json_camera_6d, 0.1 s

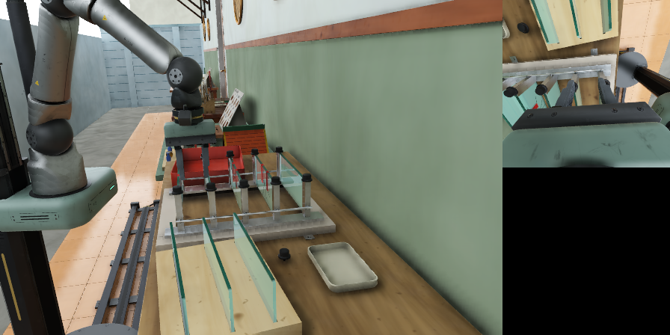R -134 13 874, 5 96 29, -98 9 -15, 44. Base. Camera 1253, -4 -95 -30
{"arm": {"position": [-0.134, 0.013, 0.874], "rotation": [0.171, 0.281, -0.944, -0.984, 0.094, -0.150], "gripper": 0.044}, "base": [0.000, 0.000, 0.000]}

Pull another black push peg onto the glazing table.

{"arm": {"position": [-0.170, 0.018, 0.891], "rotation": [0.171, 0.284, -0.943, -0.984, 0.089, -0.152], "gripper": 0.044}, "base": [0.000, 0.000, 0.000]}
